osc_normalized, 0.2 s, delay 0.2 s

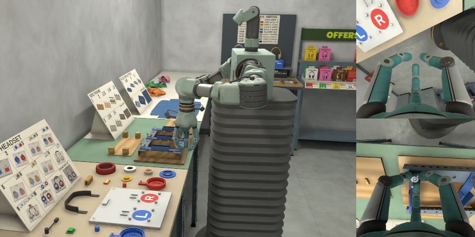R 332 -194 66, 0 0 -100, 53 85 0, 18, tips 0 -17 147, 14 8 145, -15 10 146. L 314 411 187, 0 0 -100, 0 -100 0, 21, tips 0 19 146, 16 -9 147, -16 -9 147. Base. Camera 276 1729 702, 5 -96 -29, -100 -6 1

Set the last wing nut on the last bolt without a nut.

[0.003, -0.020, 0.103, -0.001, 0.001, 0.007, 0.59, 0.000, -0.016, 0.000, 0.020, 0.012, 0.006, -0.013, 0.005, 0.000, 0.000, 0.000, 0.000, 0.000, 0.000, 0.000, 0.70, 0.000, 0.000, 0.000, 0.000, 0.000, 0.000, 0.000, 0.000, 0.000, 0.000, 0.000, 0.000]
